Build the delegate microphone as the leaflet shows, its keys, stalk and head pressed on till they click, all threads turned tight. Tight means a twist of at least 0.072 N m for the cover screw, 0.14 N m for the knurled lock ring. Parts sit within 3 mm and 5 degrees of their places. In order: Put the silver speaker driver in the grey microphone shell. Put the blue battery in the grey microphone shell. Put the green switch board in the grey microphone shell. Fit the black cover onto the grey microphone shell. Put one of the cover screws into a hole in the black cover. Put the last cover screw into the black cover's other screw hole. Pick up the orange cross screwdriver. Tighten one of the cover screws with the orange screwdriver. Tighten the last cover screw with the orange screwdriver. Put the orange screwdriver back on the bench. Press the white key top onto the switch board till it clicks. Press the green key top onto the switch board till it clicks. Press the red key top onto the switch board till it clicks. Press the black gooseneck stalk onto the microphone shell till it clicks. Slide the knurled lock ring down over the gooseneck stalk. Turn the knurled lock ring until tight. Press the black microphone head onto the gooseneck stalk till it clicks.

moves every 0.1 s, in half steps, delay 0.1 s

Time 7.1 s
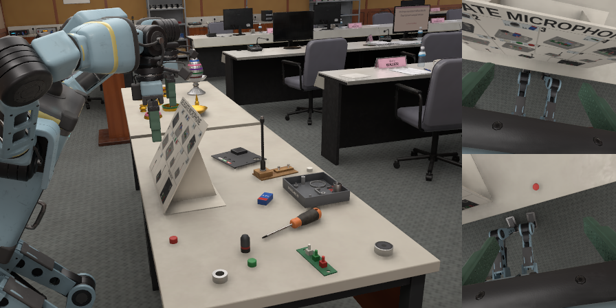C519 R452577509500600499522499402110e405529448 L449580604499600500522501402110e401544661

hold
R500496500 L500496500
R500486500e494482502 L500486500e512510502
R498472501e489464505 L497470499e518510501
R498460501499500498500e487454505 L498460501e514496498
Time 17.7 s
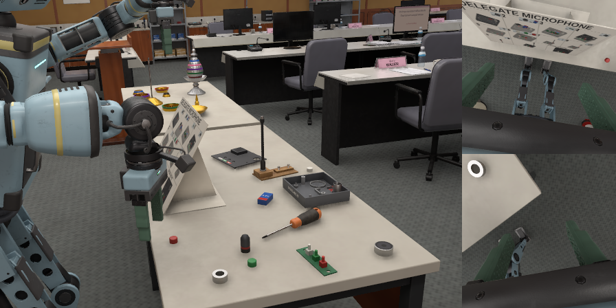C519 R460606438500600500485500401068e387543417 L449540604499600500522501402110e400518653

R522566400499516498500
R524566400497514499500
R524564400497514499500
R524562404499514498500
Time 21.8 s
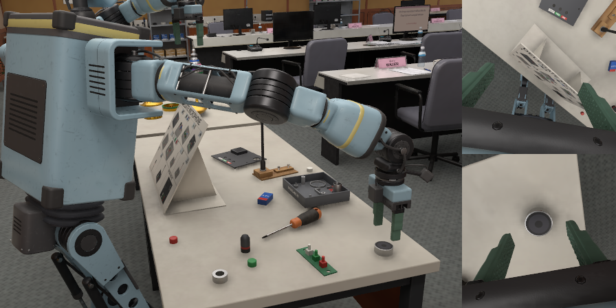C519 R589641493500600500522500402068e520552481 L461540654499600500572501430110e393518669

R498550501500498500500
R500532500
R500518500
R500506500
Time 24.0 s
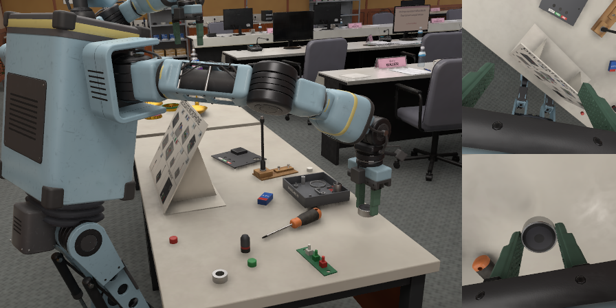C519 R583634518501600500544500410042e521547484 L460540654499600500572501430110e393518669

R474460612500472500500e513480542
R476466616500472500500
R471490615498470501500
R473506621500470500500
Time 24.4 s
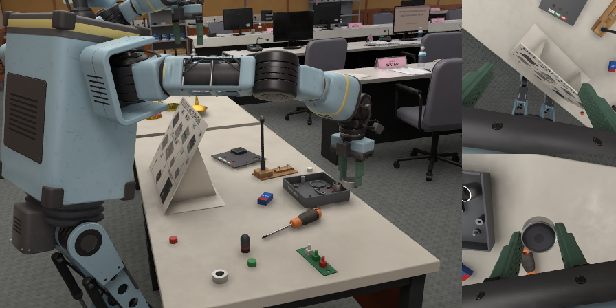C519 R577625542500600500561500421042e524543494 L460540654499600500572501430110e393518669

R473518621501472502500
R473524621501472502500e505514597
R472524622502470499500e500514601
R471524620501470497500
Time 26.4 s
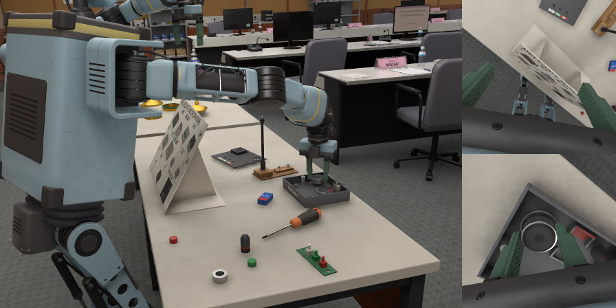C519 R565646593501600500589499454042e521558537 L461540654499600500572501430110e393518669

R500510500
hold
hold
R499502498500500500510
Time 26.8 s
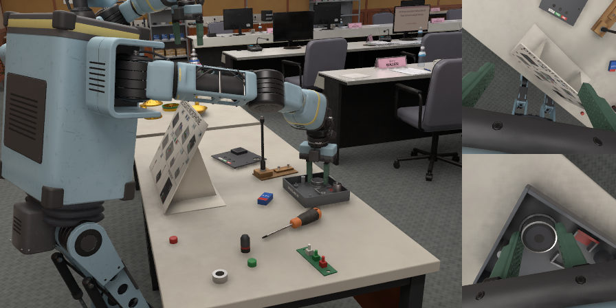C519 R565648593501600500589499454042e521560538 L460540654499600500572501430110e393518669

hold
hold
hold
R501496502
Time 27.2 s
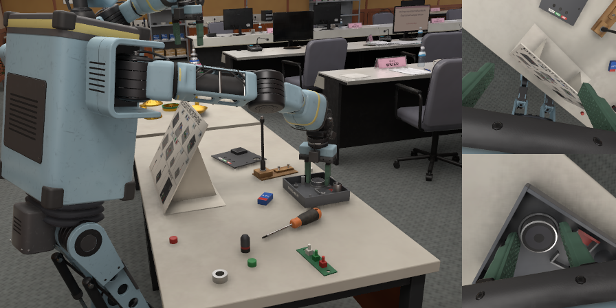C519 R565648593501600500589499454052e521560538 L460540654499600500572501430110e393518669

R501486502e503484501
R498472501
R495454498
R488444492
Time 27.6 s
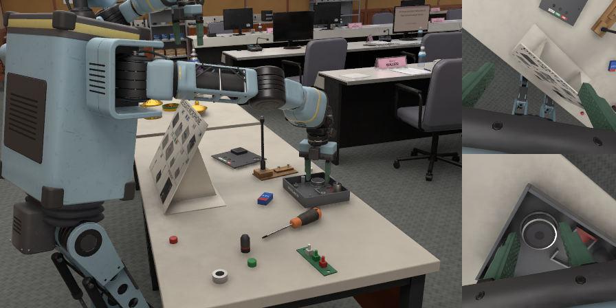C519 R565645593501600501589499454052e522557537 L460540654499600500572501430110e393518669

R466454481
R440474468498498501500
R416494457e513462430
R402504449501498502500e508466430
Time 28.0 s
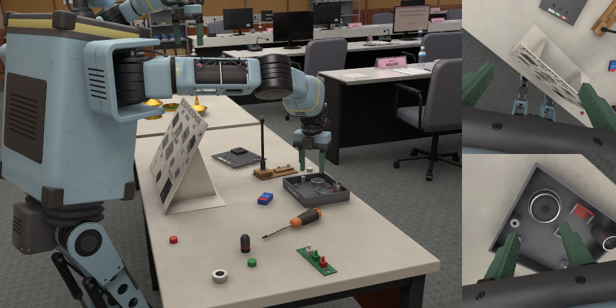C519 R557636589502600500589499454052e525548527 L460540654499600500572501430110e393518669

R396512445500498504500e505486427
R397514447e502506430
R400512450499498503500e499506440
R411506456e498500453
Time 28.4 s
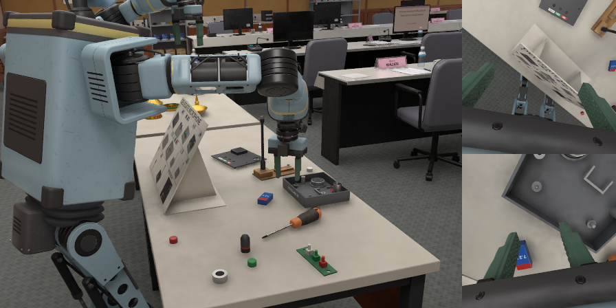C519 R536638578501600500589499455052e526545512 L460541654499600500572501430110e393518669

R433506467e498500468
R458506480e498502484
R481502490e499498492
hold
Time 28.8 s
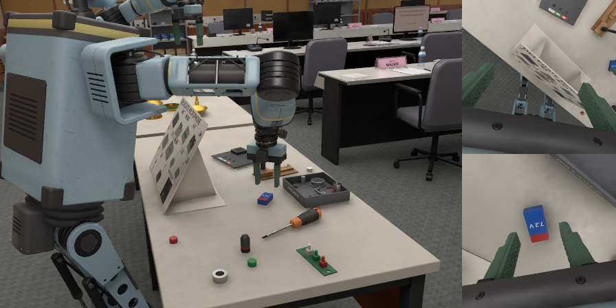C519 R522639570501600500590499456052e526545504 L460540654499600500572501430110e393518669

hold
hold
hold
hold
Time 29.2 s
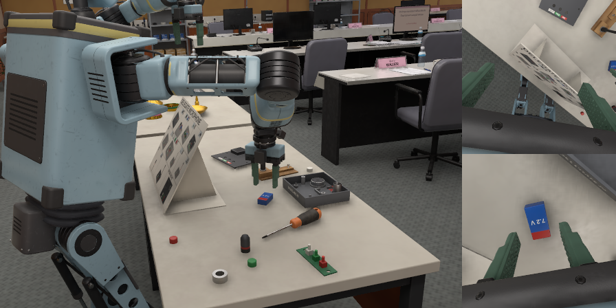C519 R521639570501600500590499456052e526545504 L460540654499600500572501430110e393518669

R500516500500500500503
R499534503501500502500e500524506
R498546501e499536507
R500548500e499534509
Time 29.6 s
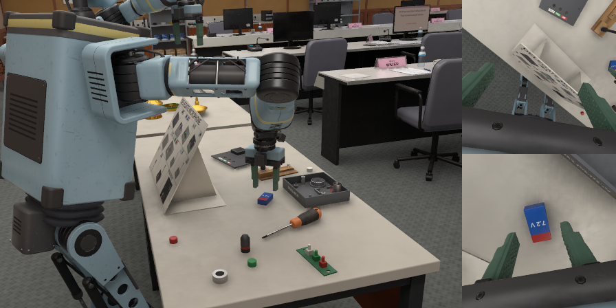C519 R521643570500600500590500456055e526547505 L460540654499600500572501430110e393518669

R500536500
R500522500500502500500
R501506502
R498502501500500500500
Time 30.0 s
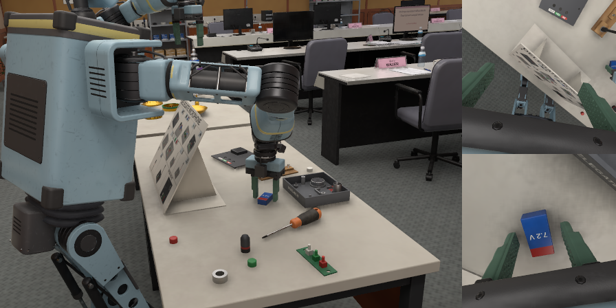C519 R521650570500600500589500455055e526552506 L461540654499600500572501430110e393518669

hold
hold
R500500500500500500460
R500500500500500500460
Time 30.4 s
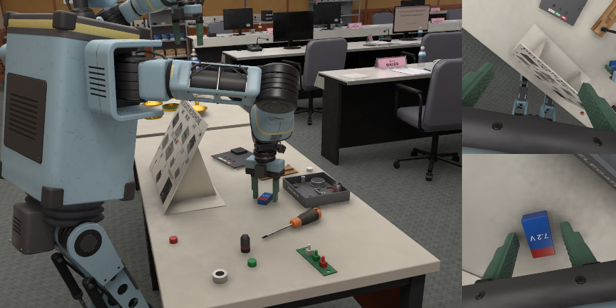C519 R521651570500600500589500455055e526552507 L460540654499600500572501430110e393518669

R500500500500500500460
R500500500500500500468
R500498500
R502490499
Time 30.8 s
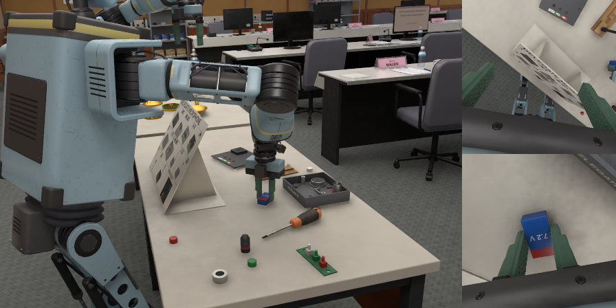C519 R521651570500600500589500455029e526552507 L460540654499600500572501430110e393518669

R504480500500496500500
R512470504500480500500
R526464505500464500500
R540466508500444500500
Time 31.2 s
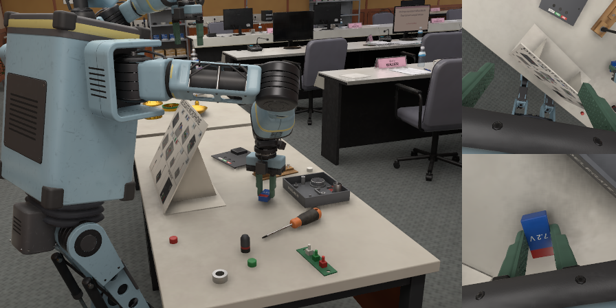C519 R522647570500600500592500461029e526551505 L460540654499600500572501430110e393518669

R549470508500430500500
R554472511499422498500e501482508
R554472511499420498500e500482511
R554472511499420498500e500488511
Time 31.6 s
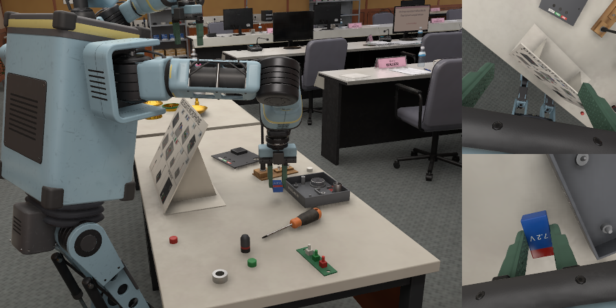C519 R532640572500600500600500508029e526547505 L461540654499600500572501430110e393518669

R554474511500422500500e501492508
R554478511500422500500e503496512
R556482512500420500500e502498514
R558488511501420497500e499502520
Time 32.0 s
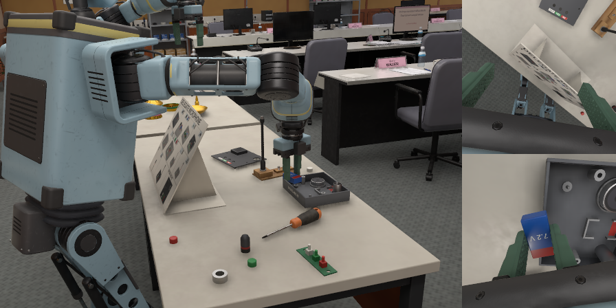C519 R543635574500600499579501561029e526546508 L461541654499600500572501430110e393518669

R558496511501422497500e499506524
R558498511500422500500e500510528
R558502509498420501500e500516532
R558500511499422498500e498514533
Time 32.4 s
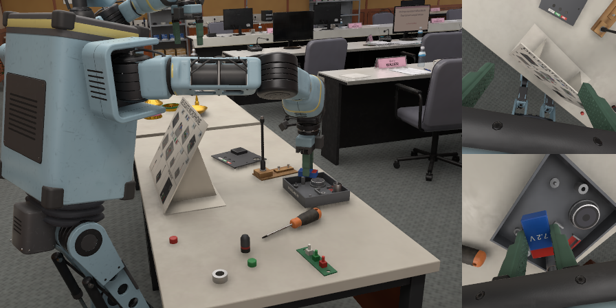C519 R556633577500600500532500595029e526547513 L460540654499600500572501430110e393518669

R556498512501426497500e497514536
R542510507500440500500e496520534
R530516505500458500500e496520527
R517516504499478498500
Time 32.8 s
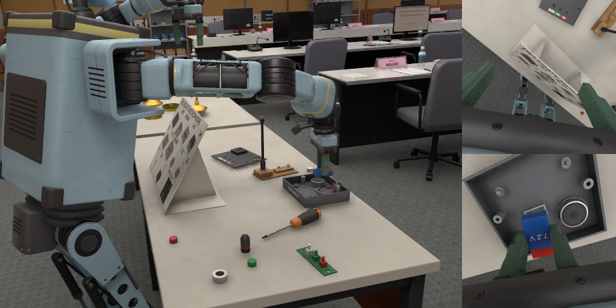C519 R567634579500600500481500598029e526551521 L460540654499600500572501430110e393518669

R507512501501492497500
R502508499
R500502500500500500500
hold
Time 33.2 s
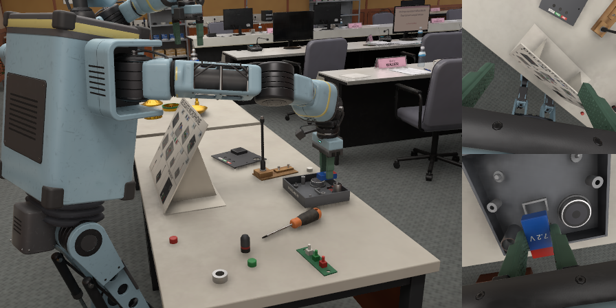C519 R569637579501600500471500596029e525553523 L460540654499600500572501430110e393518669

hold
R499508498
R499518498
R499532498499498503500
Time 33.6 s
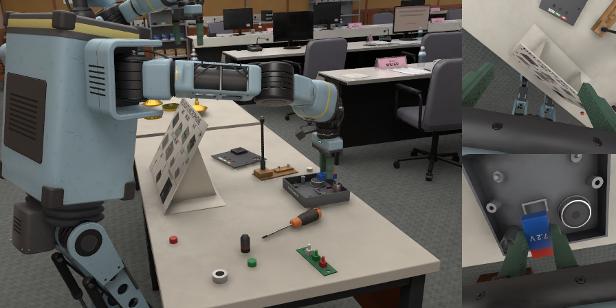C519 R569637579500600500471500596029e525553523 L460540654499600500572501430110e393518669

R500540500
R500536500
R500526500
R500514500
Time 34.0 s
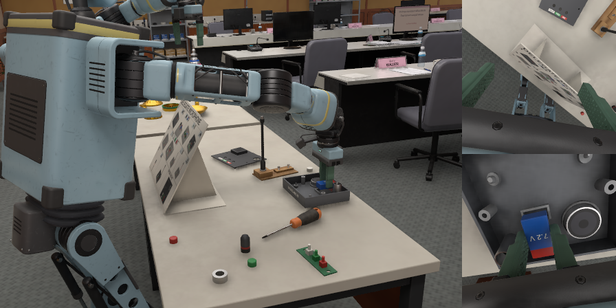C519 R569645579499600499470500595029e524558526 L461540654499600500572501430110e393518669

R499508498
R500502500
R500502500
hold
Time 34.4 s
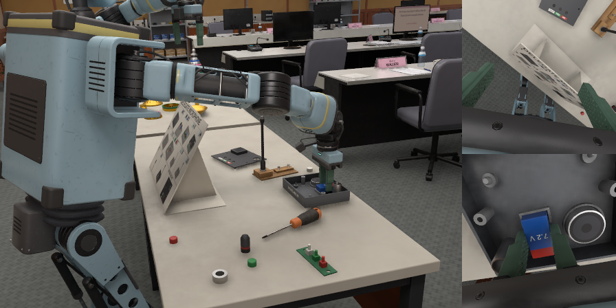C519 R569647579499600499470500595029e524560527 L460540654499600500572501430110e393518669

hold
R500512500
R500524500
R499528498
R499528498
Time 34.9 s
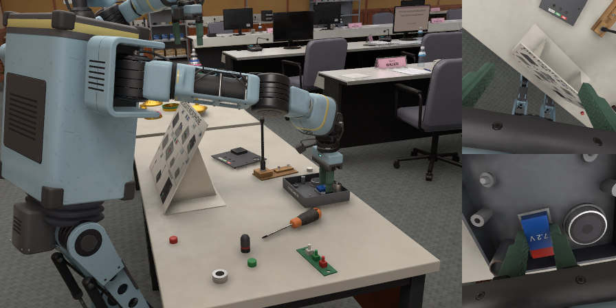C519 R569648579499600500470500595029e523561528 L460540654499600500572501430110e393518669

hold
R499526498
R499518498
R499508498
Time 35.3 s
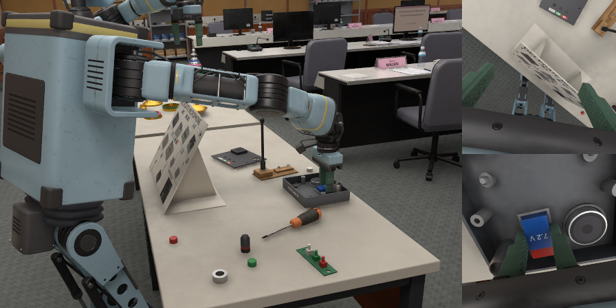C519 R569648579499600500470500595029e523561528 L460541654499600500572500430110e393518669

R497504499
R497500499
hold
hold
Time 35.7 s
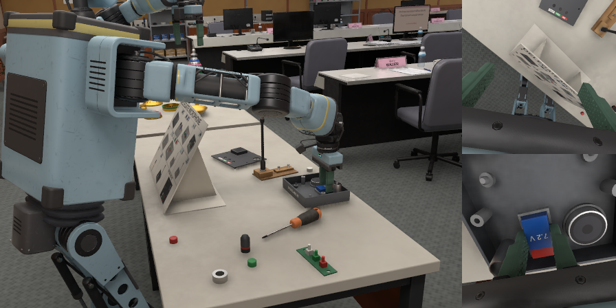C519 R569648579499600500470500595029e523561527 L461540654499600500572501430110e393518669

R499500498498500501500
hold
hold
R499500498500500500510
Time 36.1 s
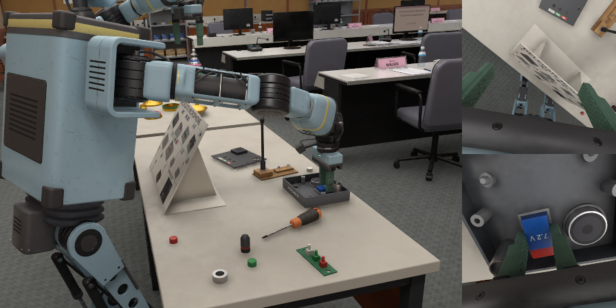C519 R569648579499600499470501595029e523561527 L460540654499600500572501430110e393518669

R499500498500500500506
hold
R500500500
R498498501
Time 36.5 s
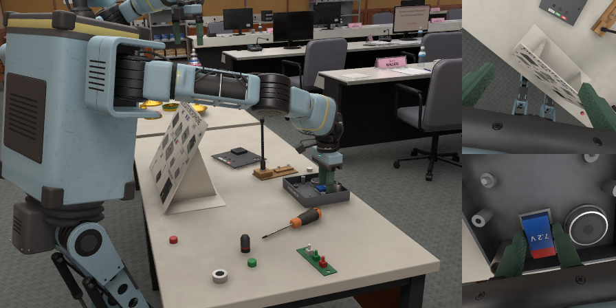C519 R569648579500600499470500595035e523561527 L460540654499600500572501430110e393518669

R498486501e504484500
R500470500
R498448496500504500500
R492438486498512501500
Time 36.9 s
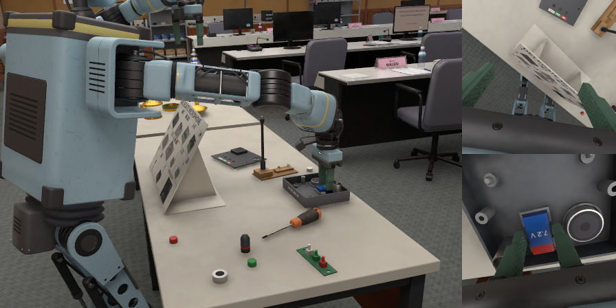C519 R569645579500600499470501595035e524557526 L460540654499600500572501430110e393518669

R482440466500532500500
R472454447501552502500
R463466429501568502500e501462407
R458472422500574500500e495466403
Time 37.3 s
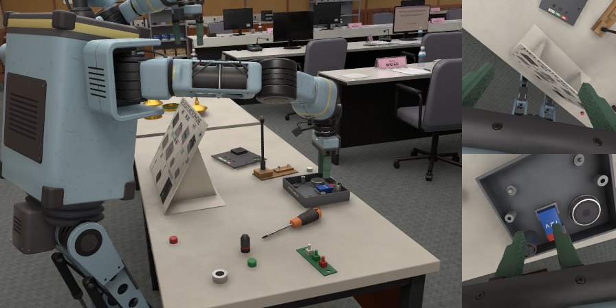C519 R565633572500600499492501600035e526549513 L460540654499600500572500430110e393518669

R458476422500576500500e489476403
R460480428501572502500e484486412
R470482447501554502500
R483488468500532500500
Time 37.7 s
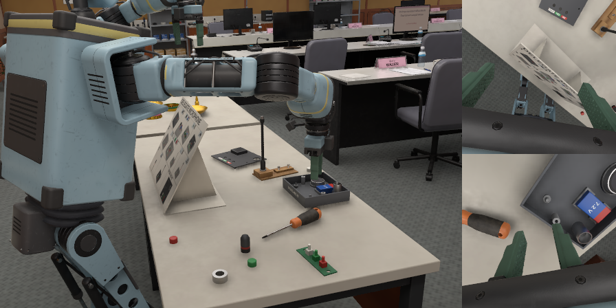C519 R557627556500600500545500589035e524543493 L460540654499600500572501430110e393518669

R491498484498514501500
hold
hold
R501500502500500500500
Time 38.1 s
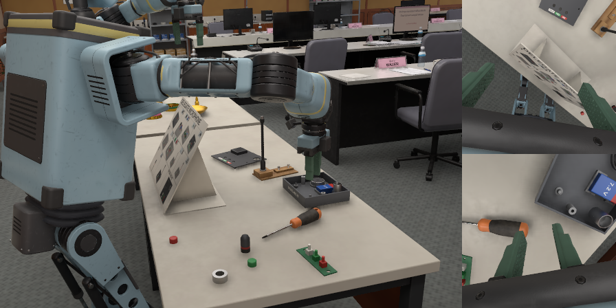C519 R554626552500600500558500582035e522543487 L460540654499600500572501430110e393518669

hold
B500500499
B502501492
B505501480
B509502465
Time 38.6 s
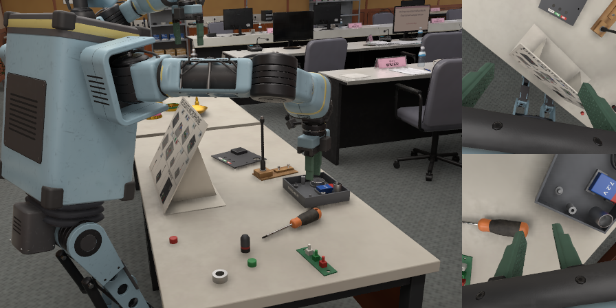C519 R554626551500600500558500581035e522543487 L461540653499600500571501430110e394518669

B512503452
B515503441
B518503433
B519504428
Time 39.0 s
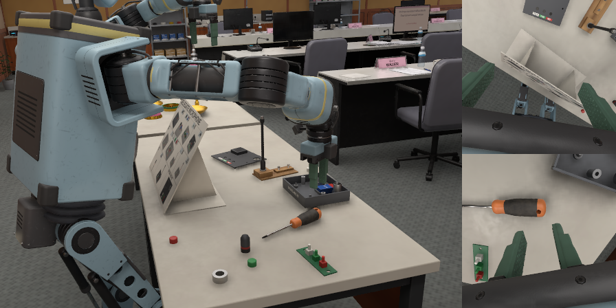C519 R556626533500600500569500573035e515543474 L477540648499600500561501421110e412518672

B519504427
B519504428
B518504432
B515503439
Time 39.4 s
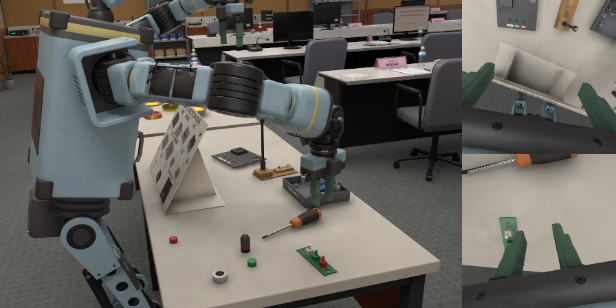C519 R553626506500600500583500556035e500543457 L501540634499600500542501409110e442518672

B512502449
B510502462
B506502476
B503501490
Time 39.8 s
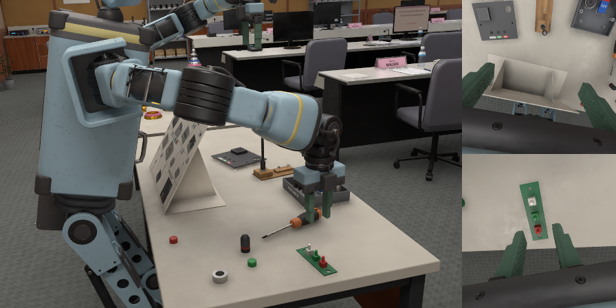C519 R547626486500600500591500543035e487543446 L515540621499600501528501404110e464518667

hold
hold
hold
hold
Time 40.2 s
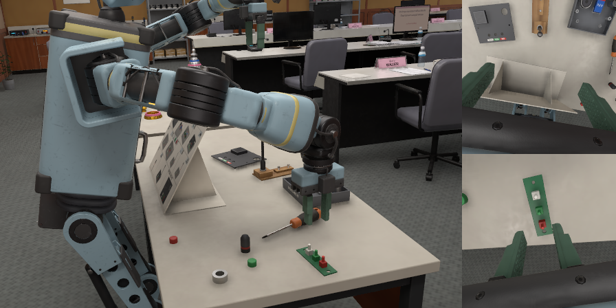C519 R546626484500600500591500541035e486543445 L517540620499600500526501403110e466518667

hold
R500516500500500500503
R500536500
R500560500500502500500
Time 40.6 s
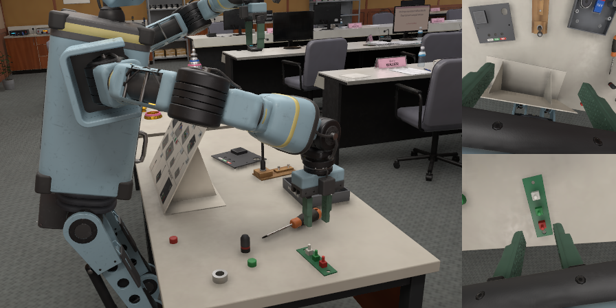C519 R546628484500600500591500541038e486543445 L517540620499600500526501403110e466518667

R500574500
R500574500
R500562500
R500550500e516514517
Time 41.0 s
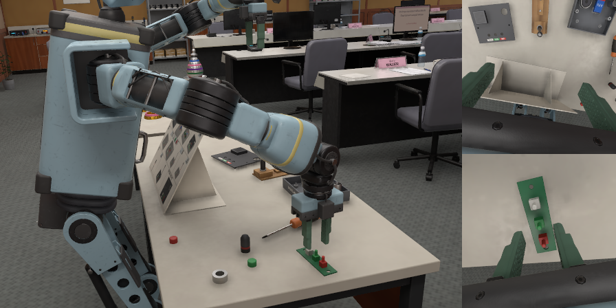C519 R546643484499600500592500540038e489549448 L517540620499600500526501403110e466518667

R500540500
R501528502
R500518500
hold
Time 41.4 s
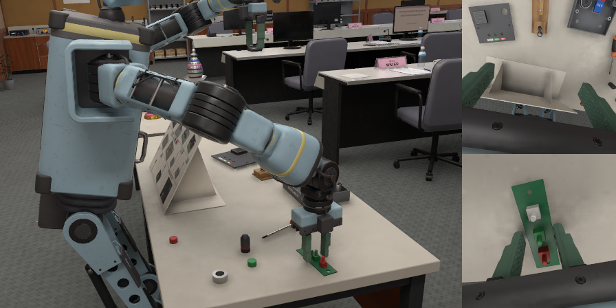C519 R546651484500600500592500540038e492552451 L517540620499600500526501403110e466518667

R500502500
hold
hold
R500500500500500500462
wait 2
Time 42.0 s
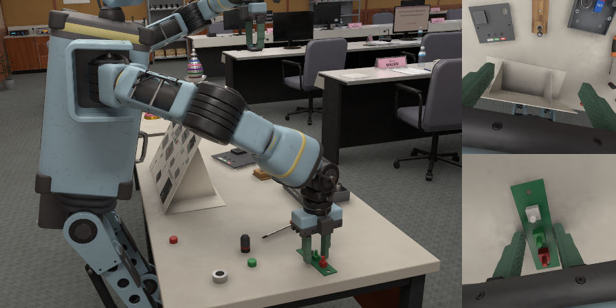C519 R546651484500600500592500540035e492552452 L517540620499600500526501403110e466518667

hold
hold
hold
R500498500
R501490502
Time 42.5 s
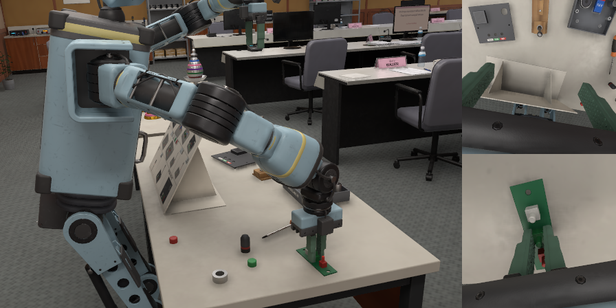C519 R546651484500600500592500540013e492552452 L517540620499600500526501403110e466518667

R501480508
R502468532500502500500
R502462558500504500500
R506460590500504500500
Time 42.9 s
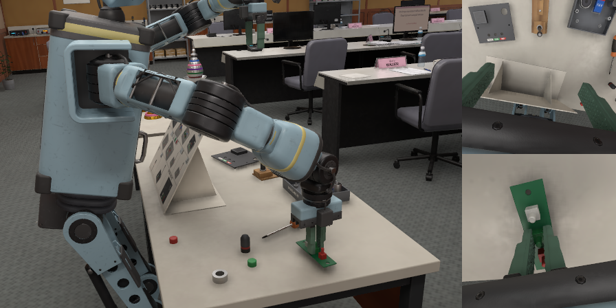C519 R546646489500600500592500539013e492551452 L517540619499600500526501403110e466518667

R506464612500504500500e542486550
R506466621500504500500e547484563
R506468623500504500500e545488568
R508468622500504500500e543490573
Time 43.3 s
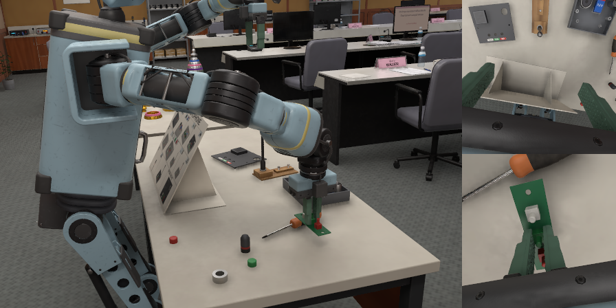C519 R548638512500600500593500536013e500548461 L517540620499600500526501403110e466518667

R506474621500504500500e541494580
R506480623500504500500e538498588
R507488624500504500500e535502596
R507494624500504500500e528508601
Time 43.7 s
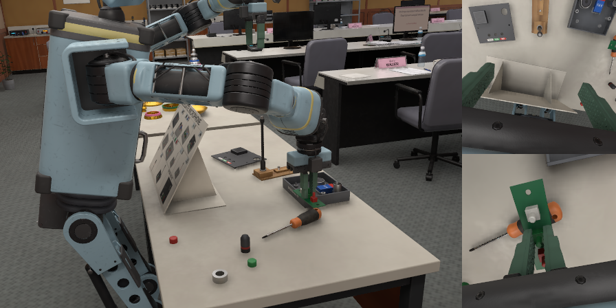C519 R549633538500600500594500533013e508546478 L517540620499600500526501403110e466518667

R508496626502504499500e521512606
R507494624502504499500e514512609
R505500619500504500500e508516609
R506506595499504498500
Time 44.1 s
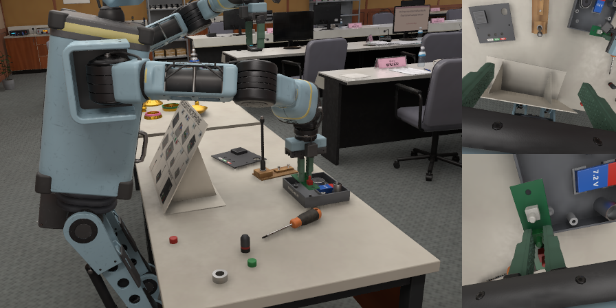C519 R550632565500600500595500530013e513548501 L517540620499600500526501403110e466518667

R505514567
R503514535
R500514511
hold
